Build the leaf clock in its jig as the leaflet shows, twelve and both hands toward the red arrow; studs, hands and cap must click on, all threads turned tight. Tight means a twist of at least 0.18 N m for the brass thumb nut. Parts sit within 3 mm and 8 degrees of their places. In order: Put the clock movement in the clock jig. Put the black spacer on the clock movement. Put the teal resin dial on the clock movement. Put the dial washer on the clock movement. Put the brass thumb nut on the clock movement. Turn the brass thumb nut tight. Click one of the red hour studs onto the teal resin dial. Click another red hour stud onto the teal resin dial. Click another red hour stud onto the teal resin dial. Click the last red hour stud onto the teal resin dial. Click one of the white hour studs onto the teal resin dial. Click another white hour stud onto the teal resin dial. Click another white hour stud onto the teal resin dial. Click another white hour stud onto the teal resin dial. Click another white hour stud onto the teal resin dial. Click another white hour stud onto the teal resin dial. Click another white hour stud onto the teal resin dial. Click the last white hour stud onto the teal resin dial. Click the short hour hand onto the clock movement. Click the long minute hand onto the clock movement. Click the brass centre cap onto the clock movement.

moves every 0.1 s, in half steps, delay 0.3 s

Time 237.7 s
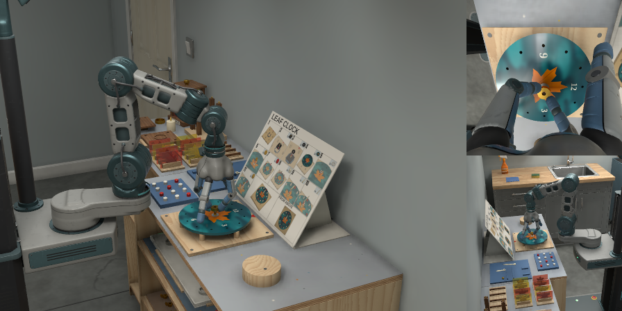C522 R486703651500600499594500465020t500479658i615500646m500518658r391500649e421607656

R501500498
hold
hold
R502500501
R500502500
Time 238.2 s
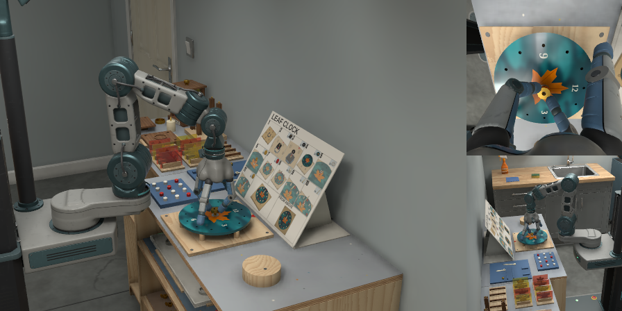C522 R486704651500600499594500465020t500479658i615500646m500518657r391500649e421607656

R500504500
R498506499
R500506500
R500504500
hold
hold
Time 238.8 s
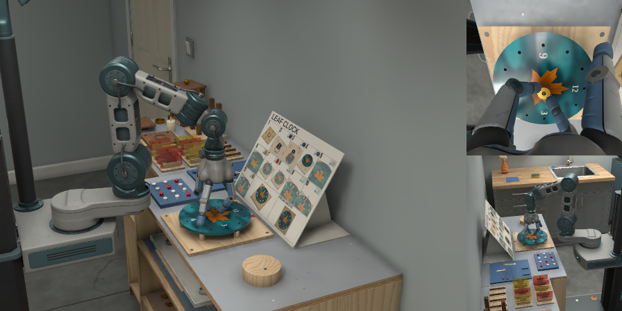C522 R486705651500600499594500465020t500479658i615500646m500518657r391500649e422607656

hold
Rt500504498m500495498
Rt500501499m500498499
Rt500499500m500501500
Rt500496500m500503500
Rt500495500m500505500
Rt500492500i504500496m500509500r493500495
Rt500495500i506500495r489500492
Rt500498500i507500494m500505500r488500491
Ri506500495r491500493
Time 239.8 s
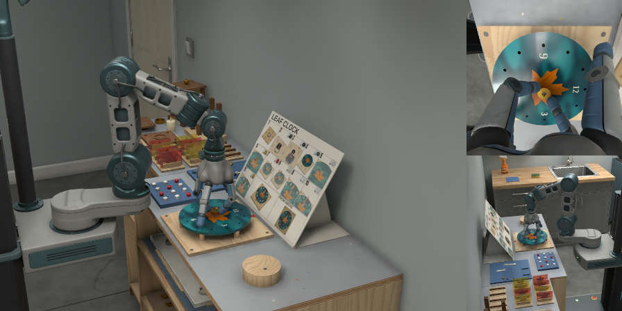C522 R486705651500600499594500465026t500476658i615500646m500521658r391500649e422607656

hold
R500498500r497500497
R500488500i501500499
R500478500i501500499
R498476499
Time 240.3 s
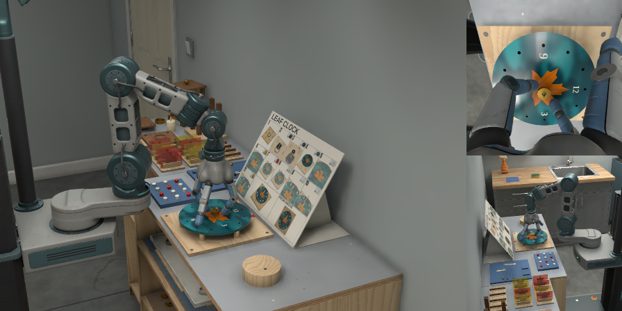C522 R486705651500600499594500465037t500472658i623500639m500528658r378500640e422607656

R498478499
R500486500
hold
hold
hold
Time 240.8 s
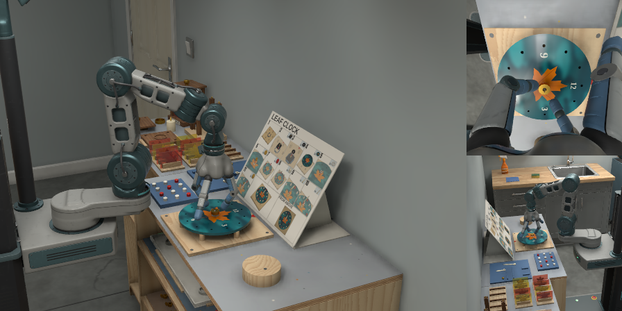C522 R486700651500600499594500465037t500472658i624500638m500528658r376500639e419607656

hold
Rt500497501i499500501m500503501r501500501
Rt500481505i492500507m500519505r508500507
Rt500458505i481500513m500542505r519500513
Rt500446501i474500517m500556501r526500517
Rt500455495i476500513m500550495r524500513
Rt500472494
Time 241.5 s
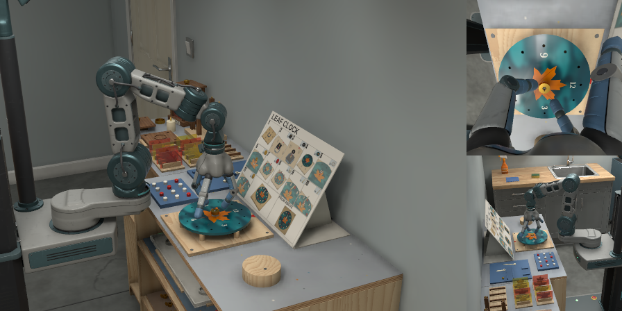C522 R486700651500600499594500465045t500468660i622500640m500532659r378500640e419607656

hold
Rm500506498
Rt500498499i499500501
R500500500500486500500t500511500i486500501m500488500r513500501
R500500500500458500500m500488500
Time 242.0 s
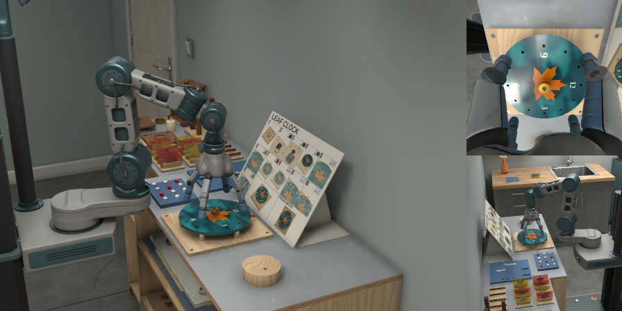C522 R486700651500600499594500465161t500408658i595500657m500591658r406500657e419607656

R500500500500432500500t500511500m500489500r512500500
R500500500502412501500t500510499i490500499m500490499r510500499
R500498500502402501500t500510499i489500499m500489499r510500499
R501498498500400500500t500511500i489500500m500489500r511500500
R500500500500400500500t500512500i488500500m500488500r512500500
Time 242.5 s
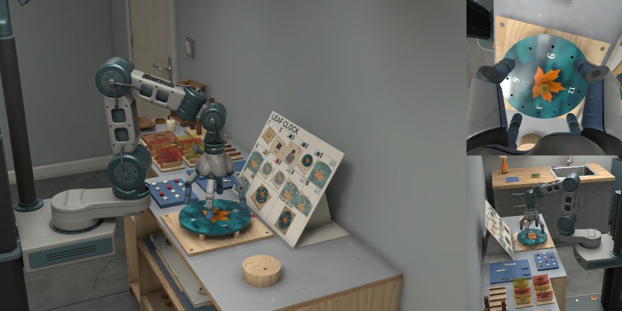C522 R486700651500600499600500493145t500418658i581500658m500582658r418500658e419607654

R500500500500398500500t500512500i488500500m500488500r513500500
R500500500500398500500t500511500i488500500m500488500r512500500
R500500500500400500500t500512500i488500500m500488500r512500500
R500500500500400500500t500512500i488500500m500488500r512500500
R500500500500398500500t500512500i488500500m500488500r512500500
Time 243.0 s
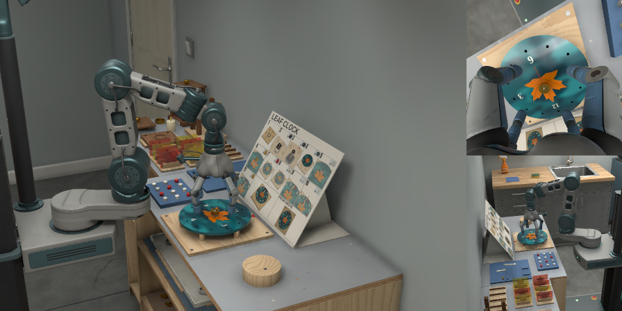C522 R486700651500600500565500576113t500435658i566500658m500566658r434500657e419607647

R500500500500398500500t500512500i488500500m500488500r512500500
R500500500500400500500t500512500i488500500m500488500r512500500
R500500500500400500500t500512500i488500500m500488500r512500500
R500500500500398500500t500513500i488500500m500488500r512500500
R500500500500406500500t500513500i488500500m500487500r512500500
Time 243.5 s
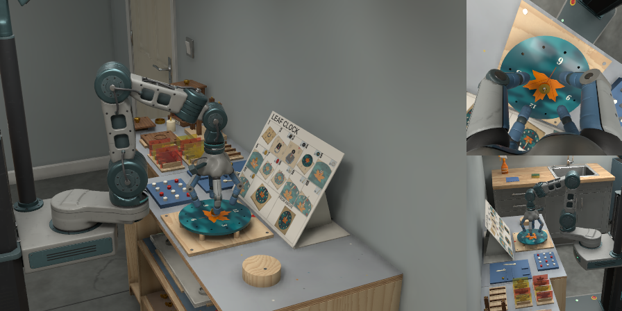C522 R486700651500600500476500597078t500453658i549500658m500550658r451500658e420607641

R500500500500422500500t500508500i488500500m500487500r512500500
R500506500502446501500t500506500i494500500m500494500r505500500
R500516500502474501500i494500500m500494500r505500500
R500526500t500503499i497500499m500497499r503500499
R499530502t500507497i490500496m500490496r510500496
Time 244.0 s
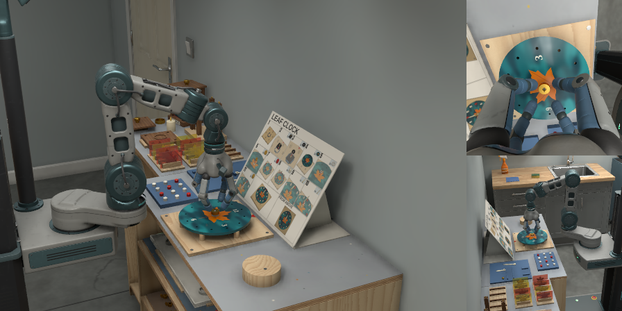C522 R486700651500600499410500544042t500471658i532500658m500532658r468500658e421607635

R499522502t500503499i497500499m500496499r503500499
R500510500t500499501i500500501m500500501r501500501
Ri503500502m500503502
hold
Rt500505500i496500500m500496500r504500500
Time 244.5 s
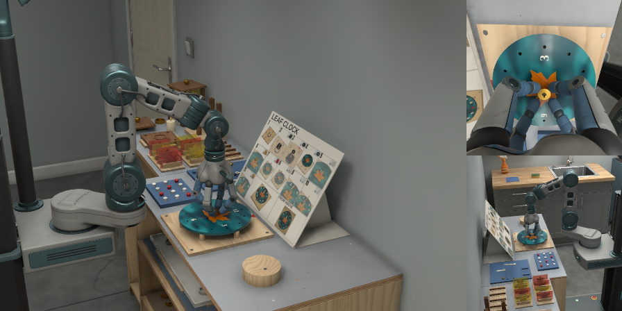C522 R486705651499600500406499533028t500477656i524500656m500524656r475500656e424607635

Rr505500500
Ri495500500m500495500r505500500
Rt500505500i496500500m500495500r505500500
Rt500500499i496500500m500495500r505500500
Rt500501500i499500500m500499500r501500500
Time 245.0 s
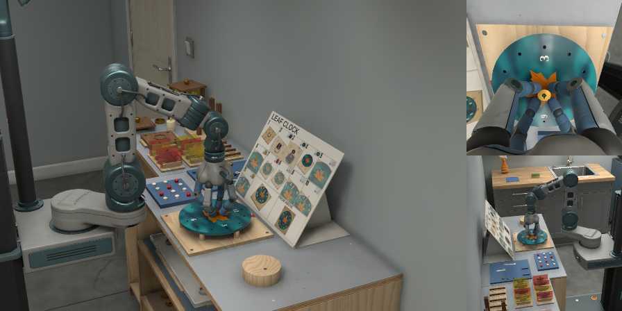C522 R486706651500600500406500533024t500479658i522500657m500522657r478500657e424607635

Rt500506497i493500496m500492496r508500496
Rt500511495i486500492m500485492r515500492
Rt500514493i480500489m500480489r520500489
Ri481500490
Ri482500491
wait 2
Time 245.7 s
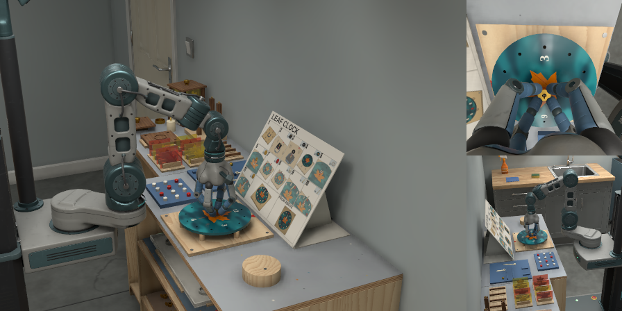C522 R486706651500600500406500533019t500481657i519500657m500519657r481500657e424607635

R500498500500528500500
R500498500498558499500
R500498500498584499500
R500498500500602500500
R500500500500610500500
R500500500500610500500
R499498502500610500500
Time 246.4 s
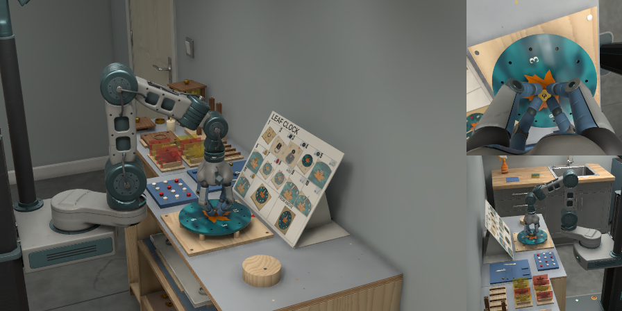C522 R486706651500600500425500566019t500481657i519500657m500519657r481500657e424607637

R500498500500610500500
R500500500500610500500
R499500502500610500500
R499498502500610500500
R500498500499610502500
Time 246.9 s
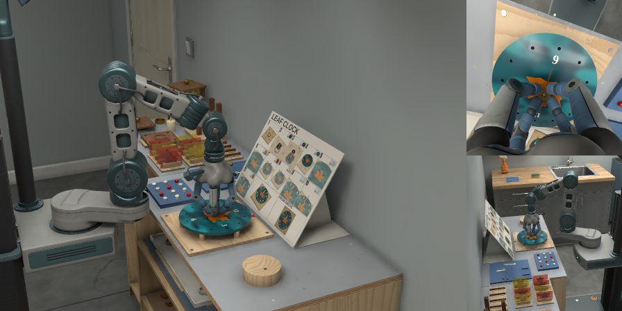C522 R486706651500600500517500599019t500481657i519500657m500519657r481500657e422607643

R500498500499610502500
R500500500500610500500
R500498500500610500500
R500498500500610500500
R500500500500610500500
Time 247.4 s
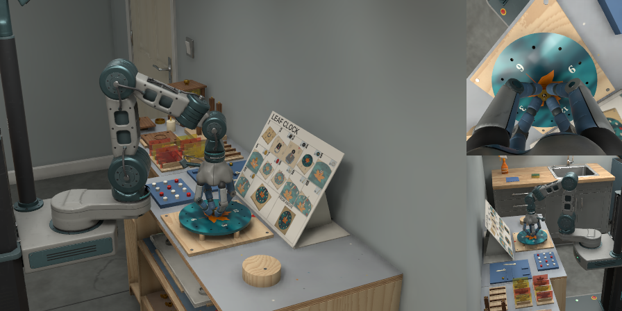C522 R486706651500600500593500537019t500481657i519500657m500519657r481500657e422607650

R500498500500610500500
R500498500500610500500
R500498500498610499500
R499498502498610499500
R500498500500610500500
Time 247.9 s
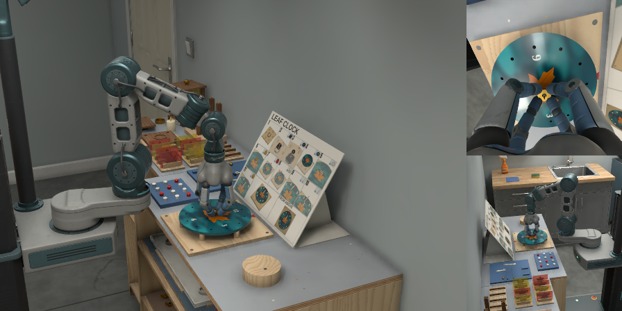C522 R486706651500600500580500439019t500481657i519500657m500519657r481500657e423607657

R500498500500610500500
R500498500500612500500
R500498500500612500500
R500498500500606500500
R498498499498592499500
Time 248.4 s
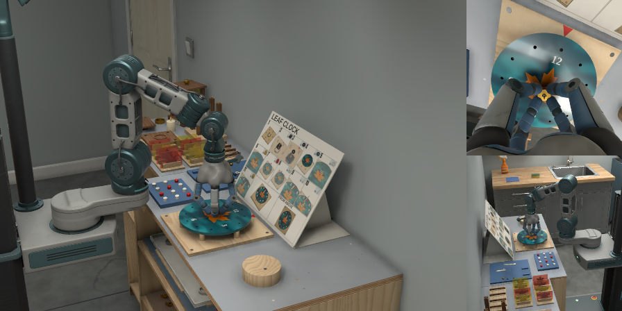C522 R486706651500600500489500401019t500481657i519500657m500519657r481500657e423607663

R497498501498572499500
R499498502500540500500
R500498500500514500500
hold
hold
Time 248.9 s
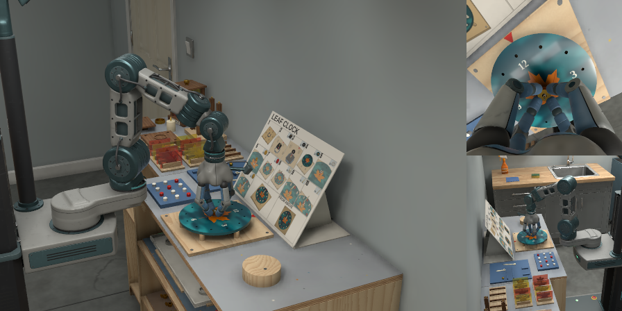C522 R486706651500600500416500446019t500481657i519500657m500519657r481500657e424607667

hold
hold
hold
R497496501
hold
hold
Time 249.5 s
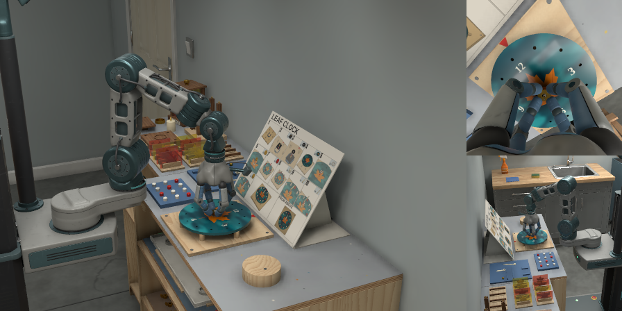C522 R486706651500600500413500451019t500481657i519500657m500519657r481500657e424607667

hold
Rt500506497i491500496m500490495r510500495
Rt500499500i501500500m500499500r501500500
Rt500498500i502500500m500502500r498500500
Rt500496500i504500500m500504500r496500500
Rt500495500i505500500m500506500r494500500
Rt500494500i506500500m500506500r494500500
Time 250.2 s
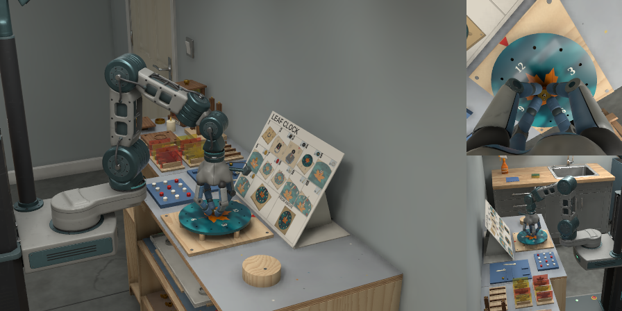C522 R486706651500600500413500451020t500481657i520500657m500520657r481500657e424607667

Rt500496500i503500500m500504500r496500500
hold
R500500500500486500500
R500500500500458500500
R500500500500430500500
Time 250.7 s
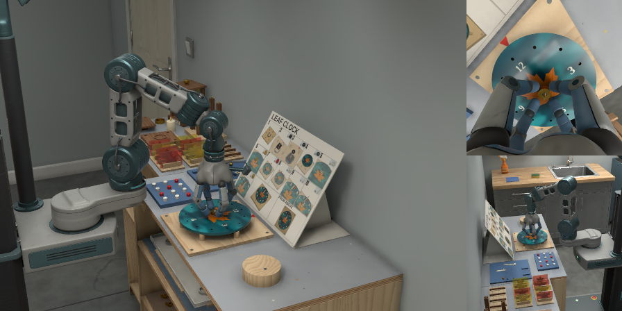C522 R486706651500600500413500451034t500474657i526500657m500526658r474500657e424607667

R500500500500410500500
R500500500500398500500
R501500498502394501500
R501500498502394501500
R500500500500394500500
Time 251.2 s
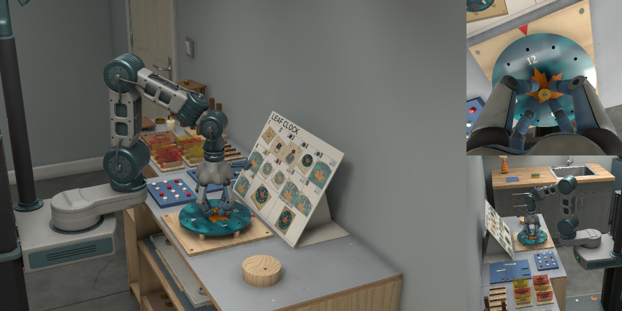C522 R486706651500600500444500417035t500473657i526500657m500527657r474500657e423607665

R499500502500394500500
R500500500500394500500
R501500498500394500500
R500500500500394500500
R500500500500394500500
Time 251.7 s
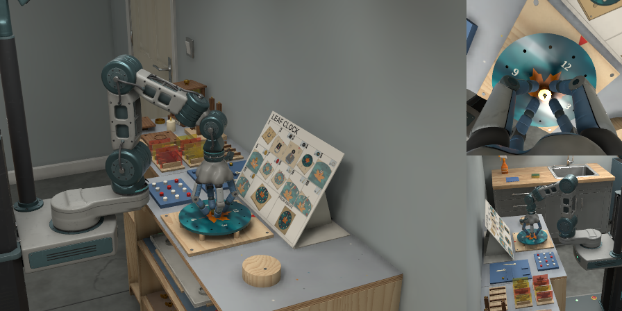C522 R486706651500600500529500404035t500473657i526500657m500527657r474500657e422607661

R500500500500394500500
R500500500499394502500
R500500500499392502500
R500500500500392500500
R500500500502394501500
